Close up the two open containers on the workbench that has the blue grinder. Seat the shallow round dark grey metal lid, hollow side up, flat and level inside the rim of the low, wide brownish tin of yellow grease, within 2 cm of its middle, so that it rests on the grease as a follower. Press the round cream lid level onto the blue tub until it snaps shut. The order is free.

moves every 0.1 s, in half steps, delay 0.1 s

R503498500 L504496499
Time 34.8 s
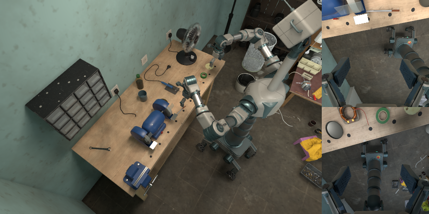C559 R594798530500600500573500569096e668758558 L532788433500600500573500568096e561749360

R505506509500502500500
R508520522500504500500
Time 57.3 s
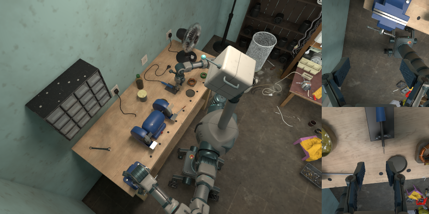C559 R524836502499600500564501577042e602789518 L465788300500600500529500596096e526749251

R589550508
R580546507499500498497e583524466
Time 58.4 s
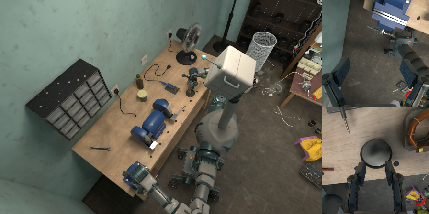C559 R548851504500600500564500577040e628796508 L465788300500600500529500596096e526749252

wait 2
R500512500
R501530502
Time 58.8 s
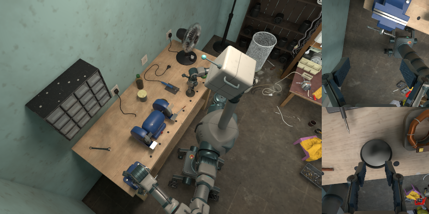C559 R548851504500600500564500577039e628796508 L465788300500600500529500596096e526749252

R501544502
R501548502
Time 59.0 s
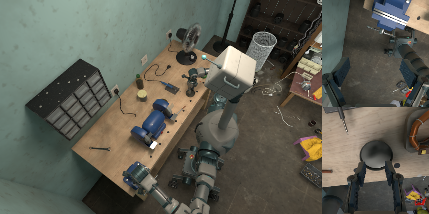C559 R548853504500600500564500577039e628795509 L465788300500600500529500596096e526749252

R503542500
R504528499
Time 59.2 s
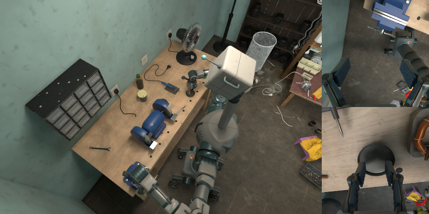C559 R548858504500600500564500577039e627795509 L465788300500600500529500596096e526749252

R502512499
R502502499501500502516
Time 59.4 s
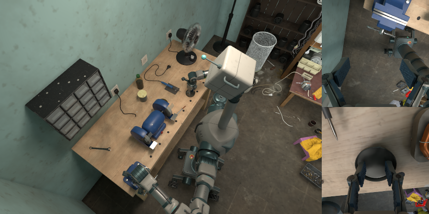C559 R548863505500600500564500577040e627795509 L465788300500600500529500596096e526749252

hold
hold
